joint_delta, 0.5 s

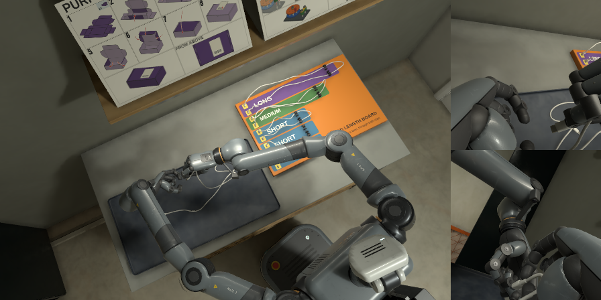R joints 70 28 -70 80 88 -9 -2, 652 195 181, 15 64 -75, 45 63 63, 0, tips 15 38 108, 25 54 109, 6 45 64, -14 43 57. L joints 68 47 -55 42 122 -85 11, 655 233 143, -59 -62 -51, -79 34 50, 11, tips 17 -27 107, 26 -65 109, 6 -44 75, -13 -40 67. Torso joints 649. Base. Camera 286 218 1508, 25 -14 -96, -63 -77 -5

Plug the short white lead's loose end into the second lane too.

R469762545777359379669500t505517491i499485489m500500500r500500500 L500501500501500500500499t500501500i500500500m500500500r500500500 T499 B500500500
